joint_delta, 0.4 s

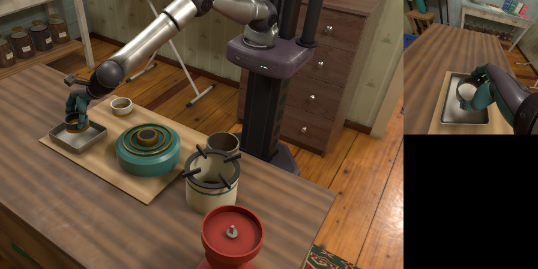R joints 11 69 -4 47 135 -53 -55, 746 -273 82, 39 -10 -91, -24 -97 0, 63, tips 15 5 125, 21 82 126, 4 84 125, -12 79 122, -28 80 109. Torso joints 622. Camera 1244 607 771, -63 -46 -63, -60 80 2

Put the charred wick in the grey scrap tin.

R494537485488503519519485t500510500i500494500m500497499r500499500l500500500
